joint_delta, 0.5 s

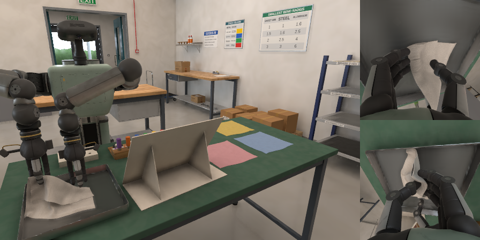R joints 112 36 -113 107 -70 5 -28, 558 -172 109, 17 4 -98, -97 -14 -17, 0, tips 0 -6 143, 23 5 144, 0 11 147, -23 5 145. L joints 106 -2 -113 96 -70 -4 15, 522 -54 53, 30 4 -95, 95 12 30, 43, tips 0 31 145, 23 -29 147, 0 -29 147, -23 -29 147. Torso joints 682. Base. Camera 1372 21 537, -88 36 -30, 38 92 0

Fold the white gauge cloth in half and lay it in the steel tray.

R500500500499500500499500t500506497i500500500m500493498r500500501 L507519513478497548461496t500498500i500502500m500502500r500502500
